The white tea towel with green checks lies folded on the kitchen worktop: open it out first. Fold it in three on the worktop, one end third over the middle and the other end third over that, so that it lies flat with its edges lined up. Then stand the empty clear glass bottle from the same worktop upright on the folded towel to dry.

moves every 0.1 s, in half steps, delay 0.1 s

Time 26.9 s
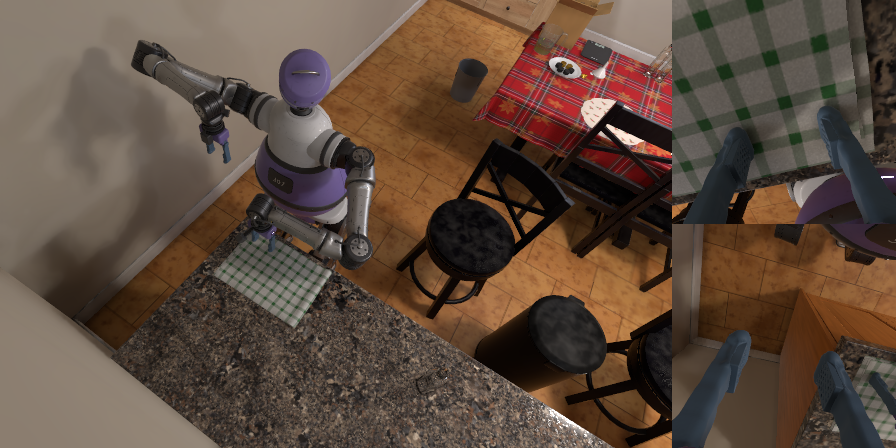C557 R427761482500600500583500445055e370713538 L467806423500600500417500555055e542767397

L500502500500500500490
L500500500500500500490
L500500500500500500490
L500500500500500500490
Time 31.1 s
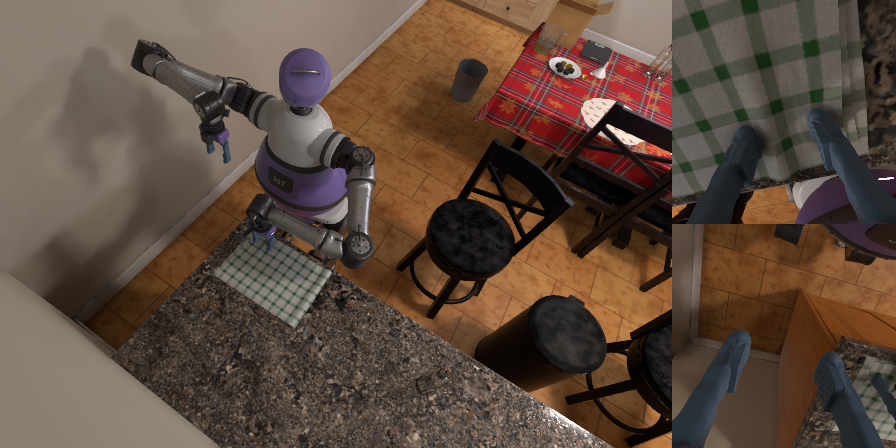C557 R427761482500600500583500445055e370713538 L467806423500600500417500555035e542764397

L500500500500498500490
L500500500500500500490
L500502500500502500475
hold
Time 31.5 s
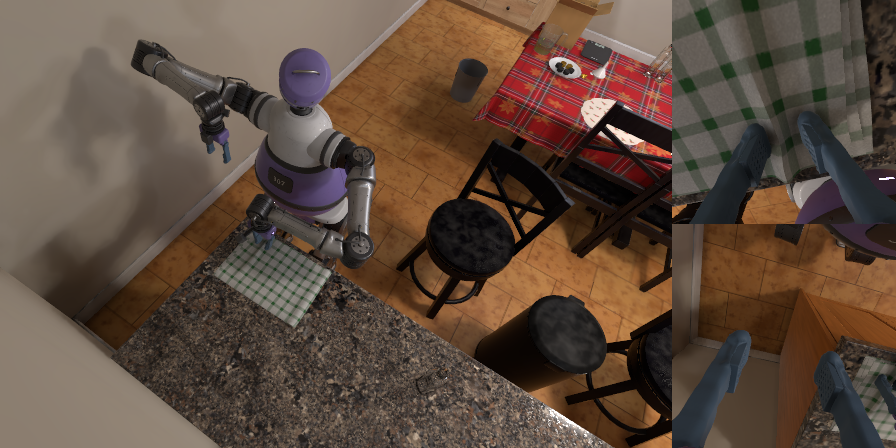C557 R427762482500600500583500445055e370713538 L467806423500600500417500555025e542764397

L500498500500498500500
L500484500
L499472502
L499466502
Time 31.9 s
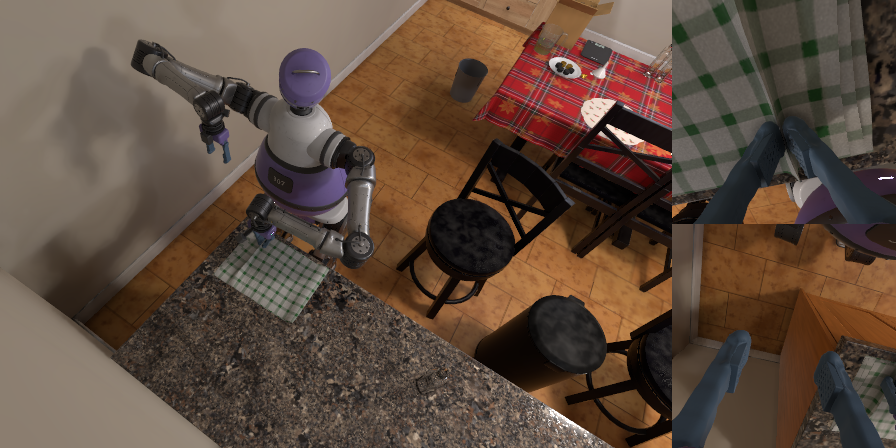C557 R427762482500600500583500445055e370713538 L467805423500600500416500555002e542763397

L500468500
L500482500
L498494499
hold
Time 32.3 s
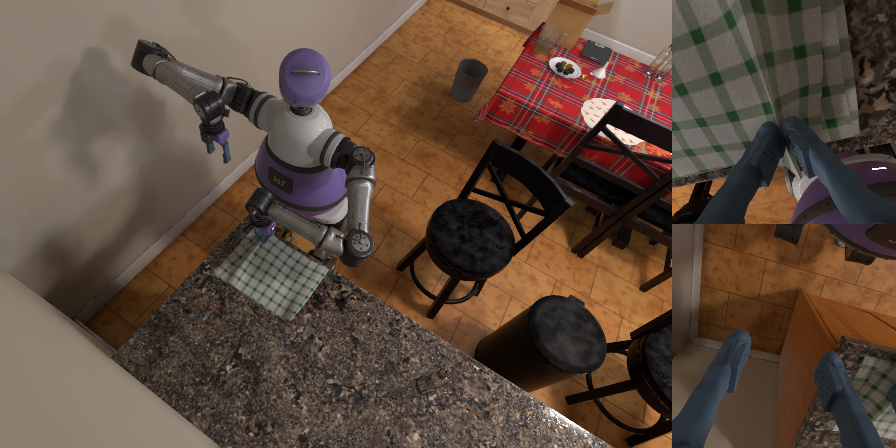C557 R427762482500600500583500445055e370713538 L467799423500600500416500555002e541760397

hold
hold
hold
hold
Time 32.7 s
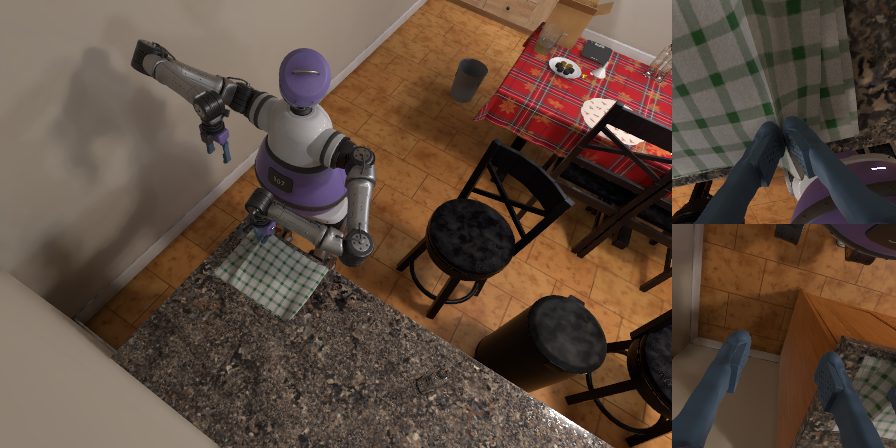C557 R427762482500600500583500445055e370713538 L467799423500600500416500555002e541760397

hold
hold
hold
hold
Re500502500 L519472473496500500500e528466497
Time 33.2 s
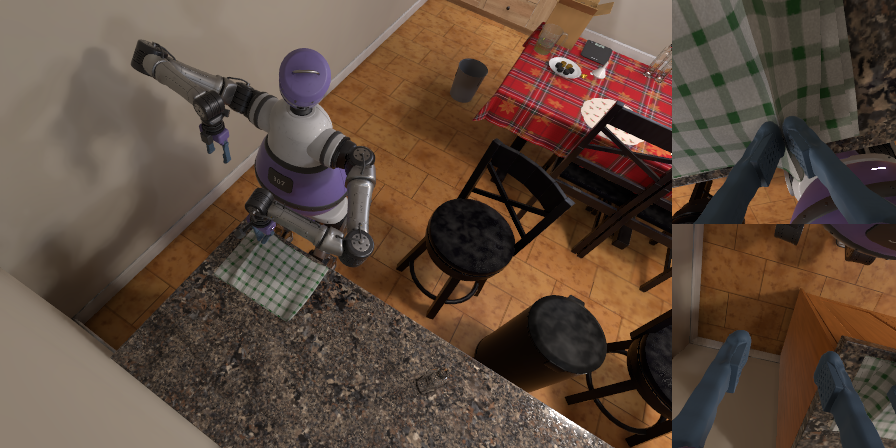C557 R427762482500600500583500445055e370713538 L467799423500600500416500555002e541760397

L536444444492500503500e551442499
L543436434491500505500e561454501
R505504494 L542442431491500505500e557470504
R522520466 L544452426490500502500
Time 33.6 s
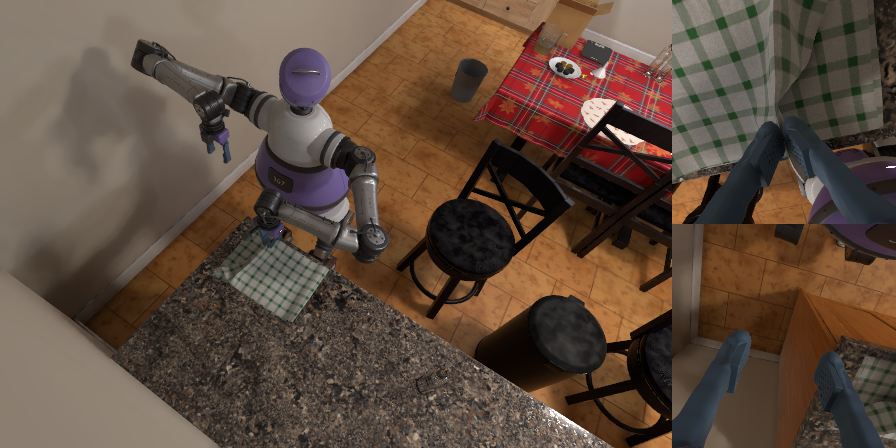C557 R427762482500600500583500445055e370713537 L476786410496600494417500555002e554751397

R544534436 L547460420490500502500
R555542422 L547470414489500504500
R556542420e543496410 L547480414489500504500
R554544423e547498416 L548482416489500504500
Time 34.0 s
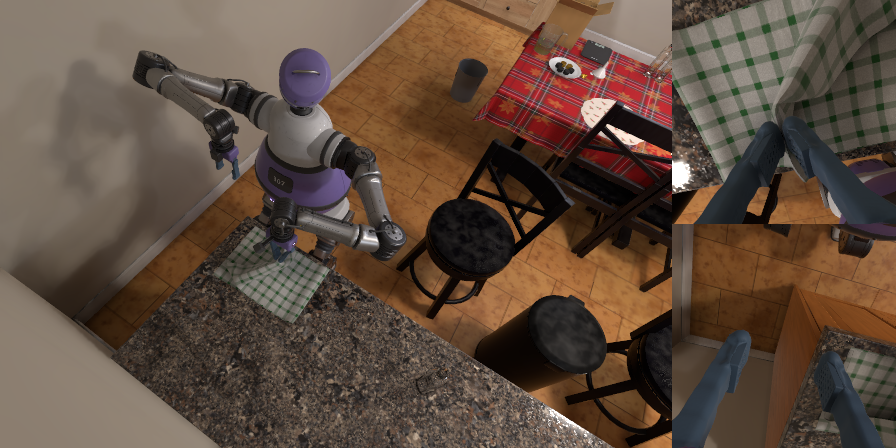C557 R438770466500600501583501445055e378711518 L486780391494599487417502555002e566749399

R555544422e548506416 L552482418489500504500
R555542422e551512420 L559486421489498504500
R553542421e554518423 L566488426489498504500
R553542421e557522427 L573490434489500504500
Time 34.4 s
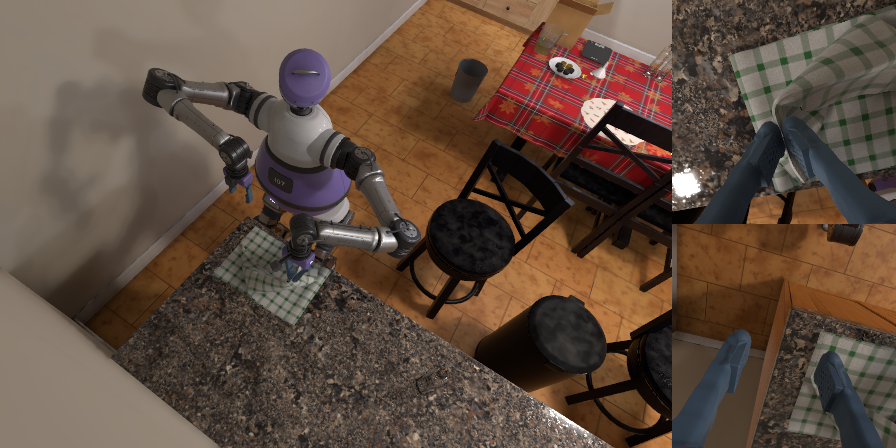C557 R449779451500600501583501445055e386713504 L497777376491598480416503554002e574750401

R555542422e560526430 L578492443489500504500
R555544422e563530434 L584496450489500504500
R551540426 L588498456489500504500
R531524455 L590498461490500502500
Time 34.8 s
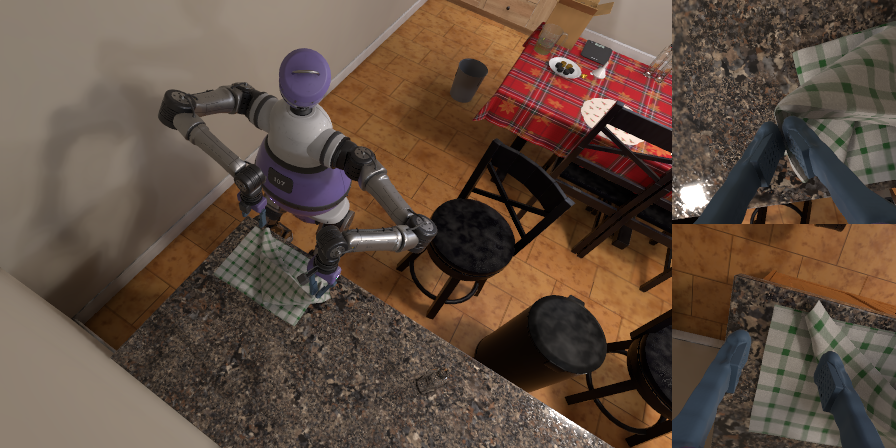C557 R461788434500600501583501445055e400719488 L515775364488595473416505554002e588751408

R509508484 L591498464490500502500
L590498466489500504500
L593500465489498504500
L593500463490498502500
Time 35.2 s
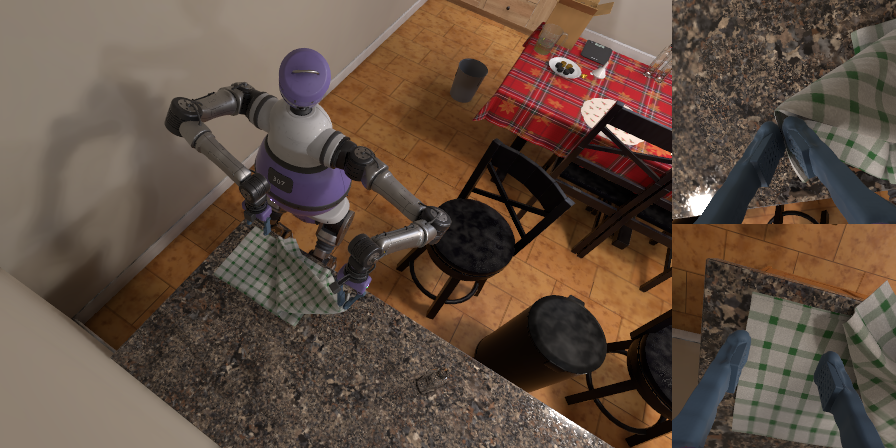C557 R463790430500600500583500445055e405722484 L538775355485592465416506554002e605754420

L585498466492500503500
L550498481495500502500
L516500494
hold
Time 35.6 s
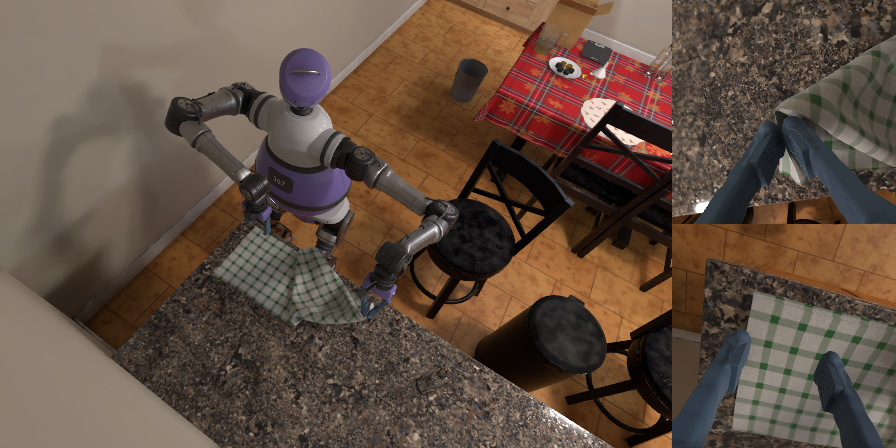C557 R463790430500600500583500445055e405722484 L550775350483591461416507553002e610755425

hold
hold
hold
hold
L500500500
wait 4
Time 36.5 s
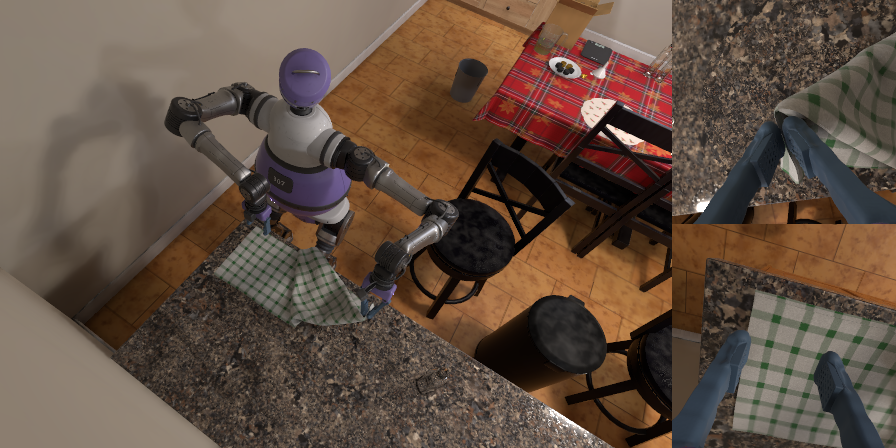C557 R463790430500600500583500445055e405722484 L550775350484591461416507553002e610755425

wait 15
R517536492
R530570487
R522574490
R507556494 L500500500
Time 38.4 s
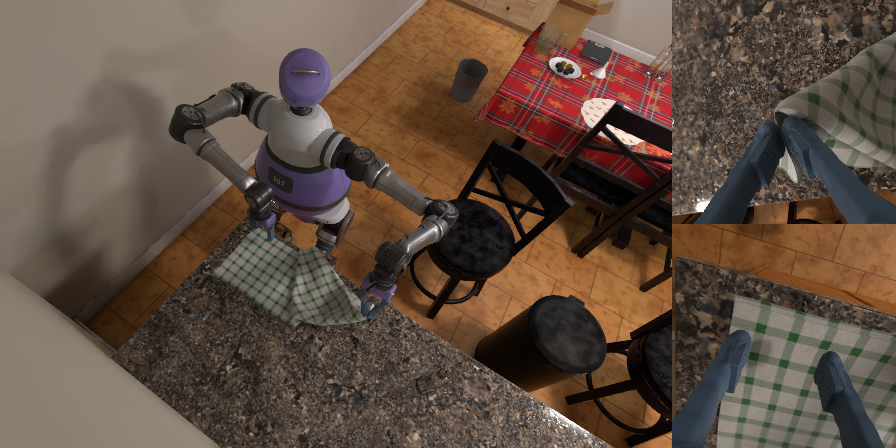C557 R467801428500600501583501445055e409727479 L550775350484591461416507553002e610755425

R500540500
R502526501
R500512500
hold
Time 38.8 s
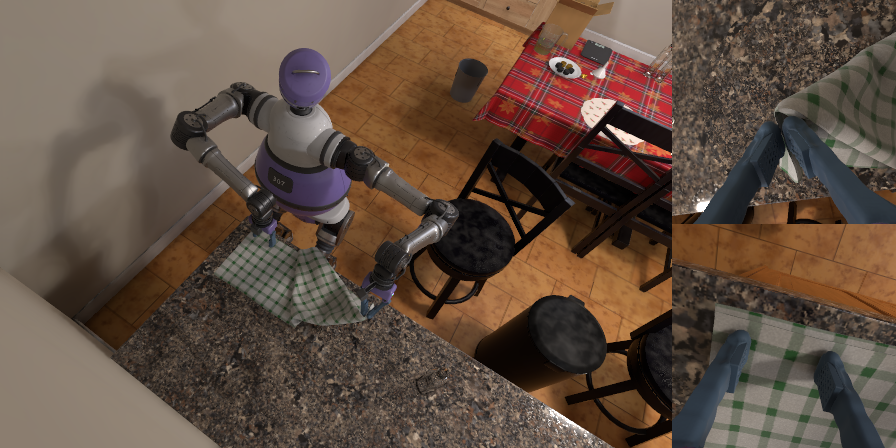C557 R467807428500600500583500445055e409730478 L550775350484591461416507553002e610755425

R500506500
hold
hold
hold
hold
R500502500
R500500500
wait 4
R500500500500500500486
R500500500500502500490
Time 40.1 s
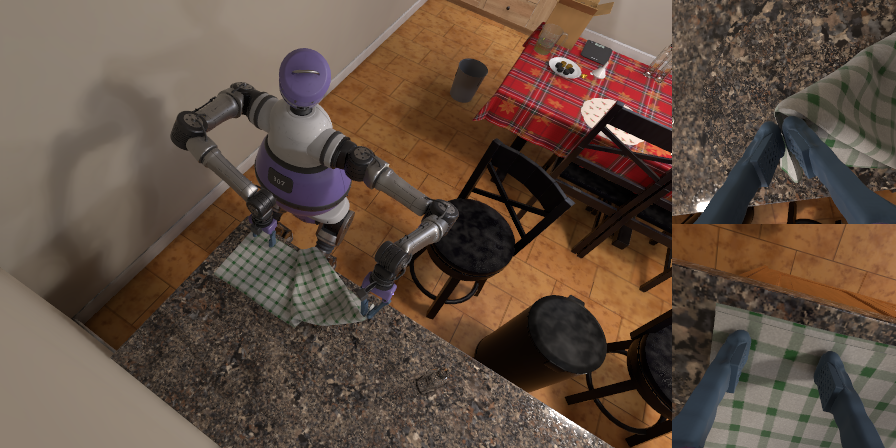C557 R467807428500600500583500445055e409730478 L550775350484591461416507553002e610755425

R500502500500500500490
R500502500500498500490
R500500500500500500490
R500500500500502500490
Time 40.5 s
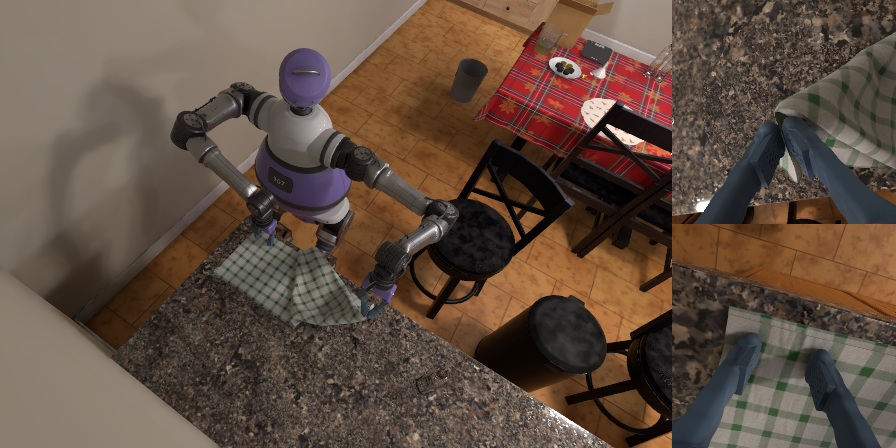C557 R467807428500600500583500445033e409730478 L550775350484591461416507553002e610755425

R500500500500500500490
R500500500500498500490
R500500500500500500490e501494503
R500500500500502500477e504494502
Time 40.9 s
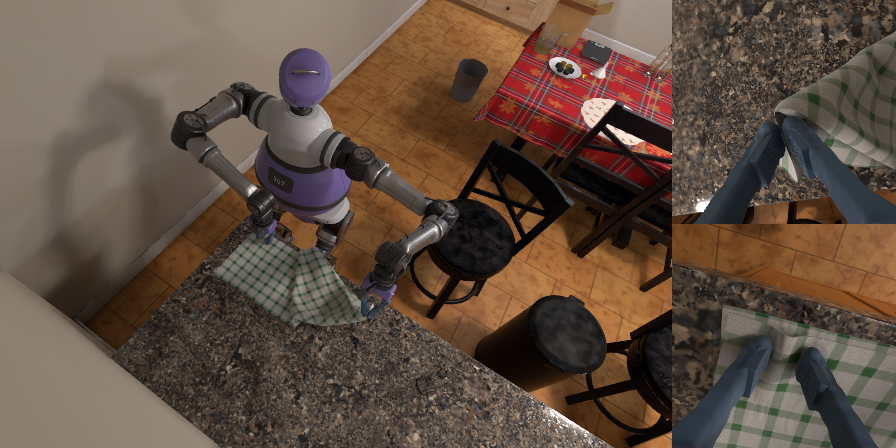C557 R467807428500600500583500445025e409730478 L550775350484591461416507553002e610755425

R500500500500500500500
R501498498
R500486500
R502472501
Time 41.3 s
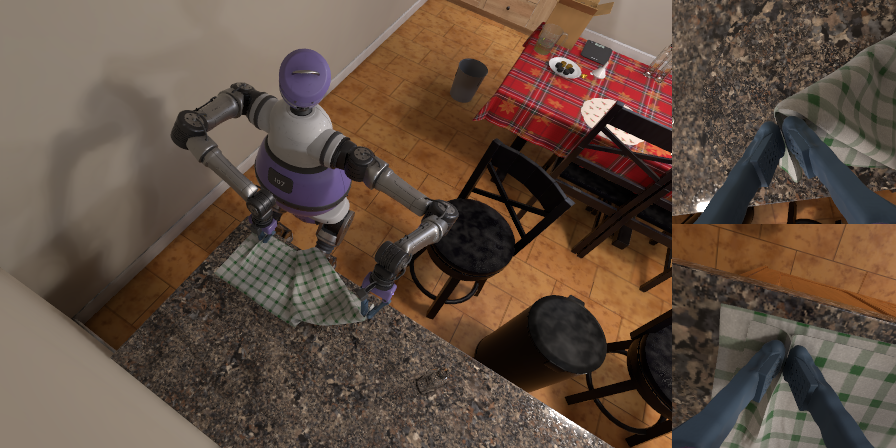C557 R467806428500600500583500445002e409729479 L550775350484591461416507553002e610755425

R500466500
R498468499
R500480500
R500494500500498500500
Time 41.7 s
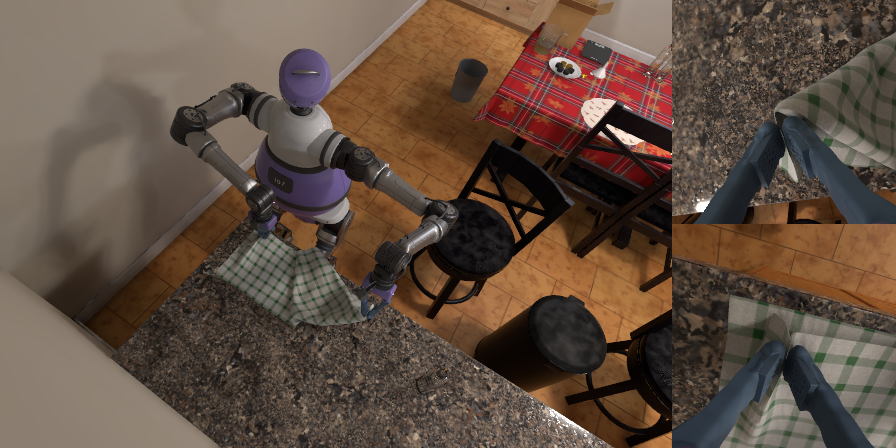C557 R467799428500600500583500445002e409726480 L550775350484591461416507553002e610755425

hold
hold
hold
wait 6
R499486469500490500500
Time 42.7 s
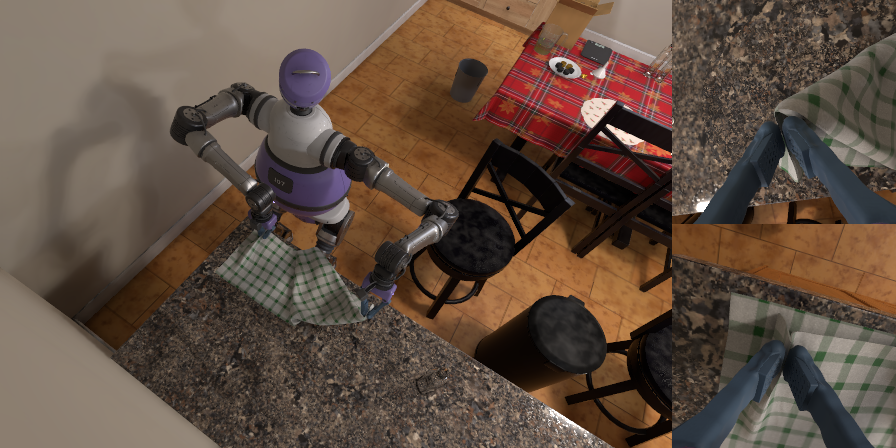C557 R467799428500600500584500445002e409727480 L550775350484591461416507553002e610755425

R496472435500480500500
R497480424500476500500
R496494426498476499500
R494508430497476501500
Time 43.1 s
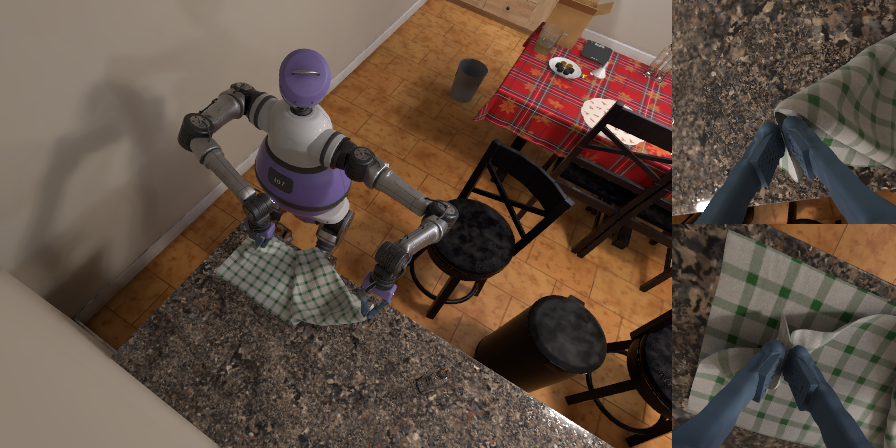C557 R467795415500600501591500458002e414730476 L550775350484591461416508553002e610755425

R495518434497478501500
R497522437497480501500
R498520440497482501518e557556475
R498514460498488499500e538562480
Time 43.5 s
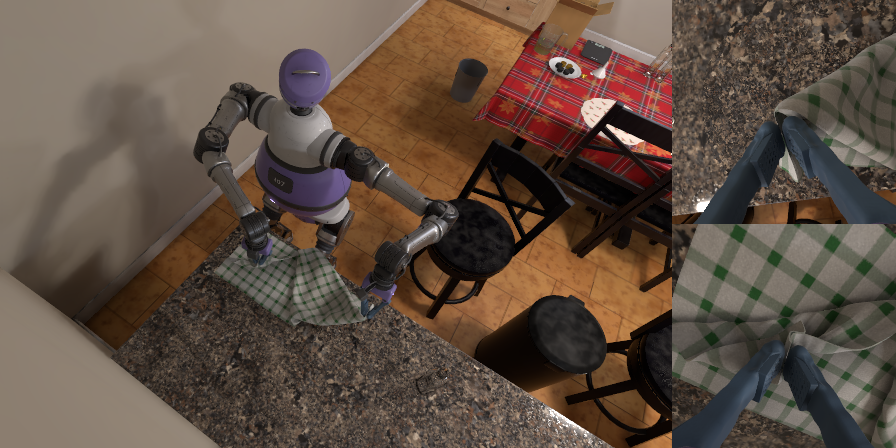C557 R466799401500600500596500473002e425739471 L550775350484591461416508553002e610755425

R497510483e511544490
Re499518497
R500500500499500502520
R500498500
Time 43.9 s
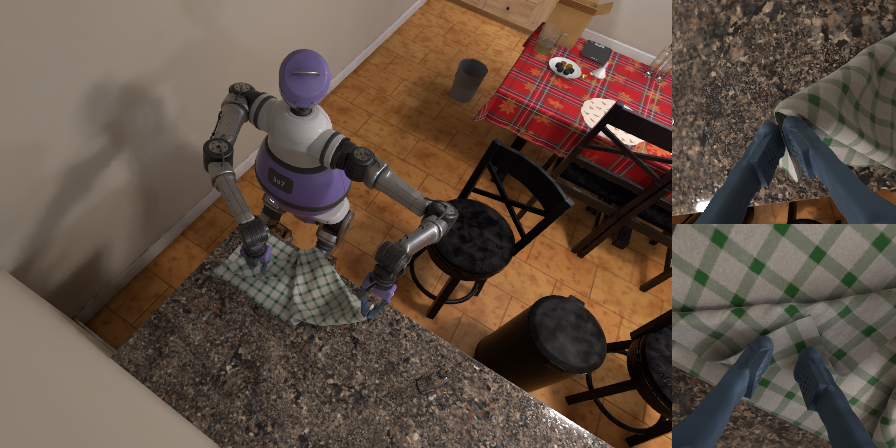C557 R465801397501600500597499477025e430748469 L550775350484591461416508553002e610755425

R499494497499500502524
R500470504498494499500
R503440517500484500506
R502442540500478500500
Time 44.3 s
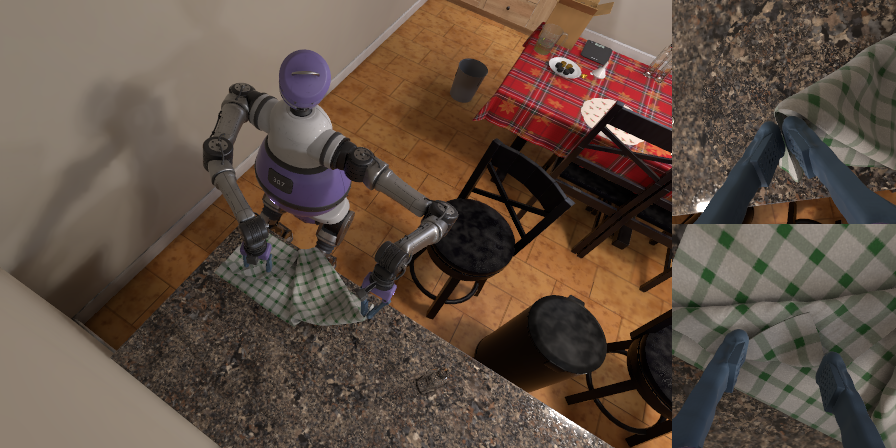C557 R465796398500600500598500480060e430746469 L550775350484591461416507553002e610756425

R497468566500476500500
R490490581500476500500
R488502586500476500500e414498525
R489508589503478499500
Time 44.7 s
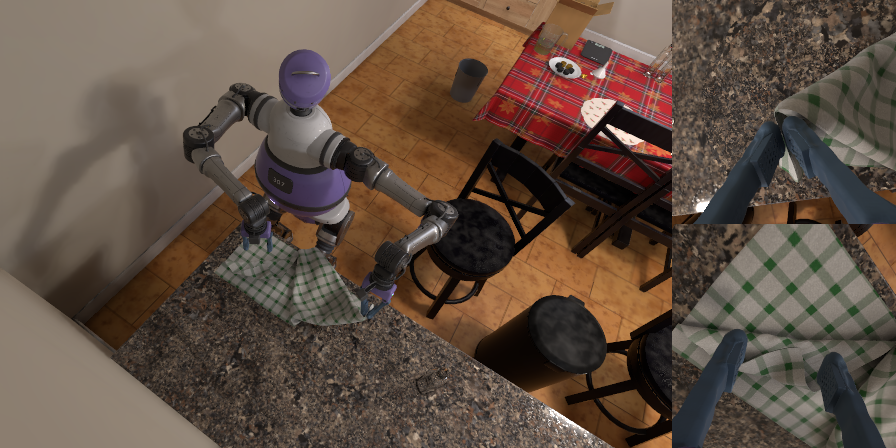C557 R464789412500600499600500498060e415740473 L550775350483591461416507553002e610756425

R487510588503478499500
R487510588503478499500
R488508586503478499500
R492506562503486499500
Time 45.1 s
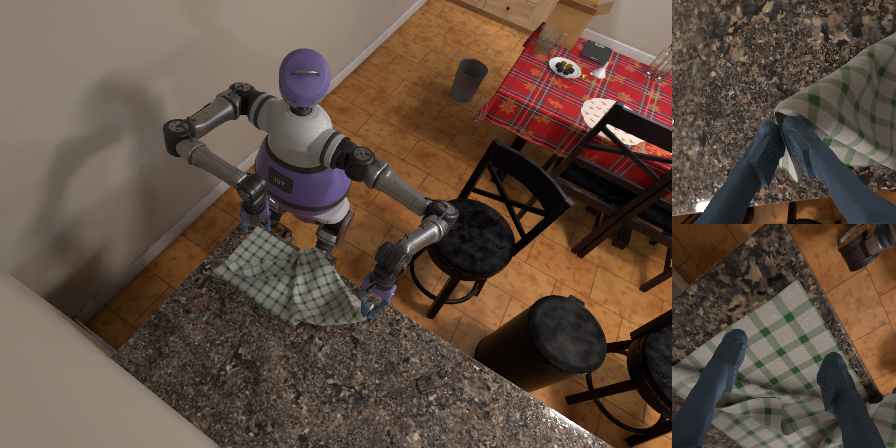C557 R461791432500600499599500515060e399741480 L550775350483591461416507553002e610755425

hold
hold
R502502501502498501500
hold
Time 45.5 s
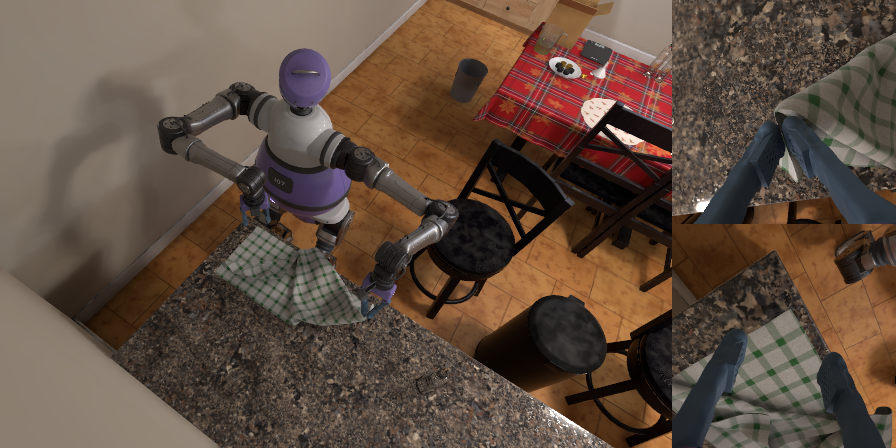C557 R461792437500600500598500520060e394741483 L550775350484591461416507553002e610755425

R500500500500500500500
R501504498500502500496
R505532498
R512562499
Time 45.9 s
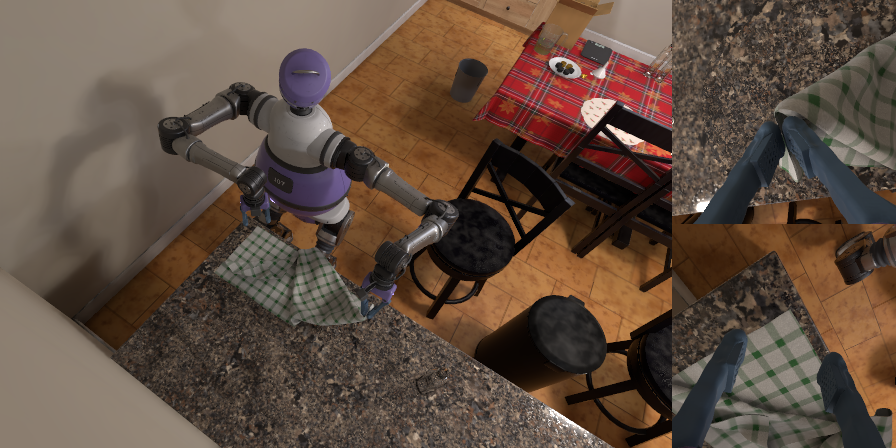C557 R461793437500600500598500520058e395741483 L550775350484591461416507553002e610755425

R510564498
R503554499
R500540500
R500526500500500500486
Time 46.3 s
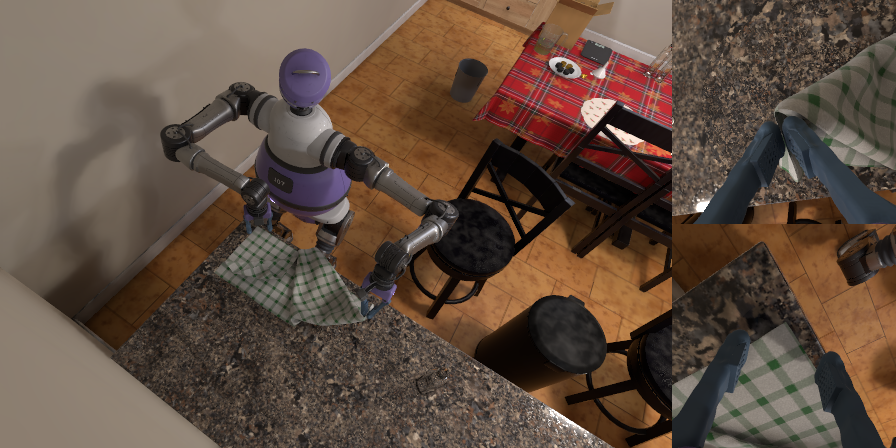C557 R462806437500600500598500519056e395748481 L550775350484591461416507553002e610755425

R500514500
R502508501500500500490
R502508501501500498490
R502508501501498498490
